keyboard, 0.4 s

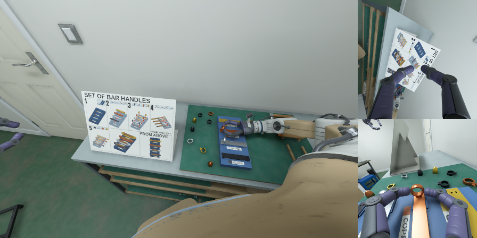R 228 548 414, -97 20 10, 15 25 96, 26, tips 0 -22 130, 0 21 131. L -439 282 204, 22 67 71, -33 -64 70, 14, tips 0 16 146, 0 -15 147. Base. Head -26 49. Camera 1412, 0 75 66, 100 0 0

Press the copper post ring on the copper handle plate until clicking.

R> a3 r16 w1 i7 l1 z5 thumb 0 -1 0 index 0 1 0 L> x1
